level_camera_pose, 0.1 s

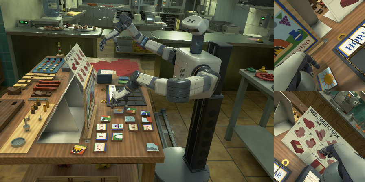R -168 388 1486, 0 100 0, -97 0 -23, 96, tips 15 -12 123, 21 106 124, 4 106 125, -13 107 122, -28 104 102. L -69 627 1089, 0 100 0, 100 0 -1, 39, tips 15 -10 125, 15 -84 125, 6 -44 74, -10 -40 66, -22 -39 59. Base. Camera 667, 3 43 90, 100 -6 0
R458597622500600500403500477096t500500500i500500500m500500500r500500500l500500500 L483657522500600500600500499039t500500500i500500500m500500500r500500500l500500500 B500500500

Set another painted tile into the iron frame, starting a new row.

L483659522500600500600500499038i500499500
